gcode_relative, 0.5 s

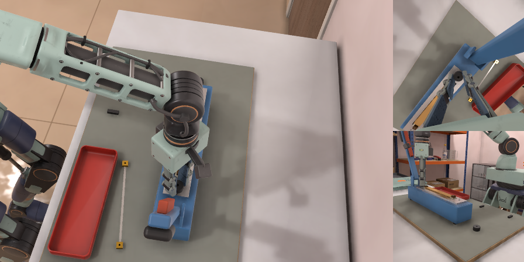R 592 -129 129, 0 -1 -100, -59 -80 0, 25. Base. Camera 635 -595 988, -2 58 -82, 99 14 7

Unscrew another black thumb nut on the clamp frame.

G91 G1 X0.0 Y0.0 Z0.0 A0.1 B0.2 C0.3 S39.9
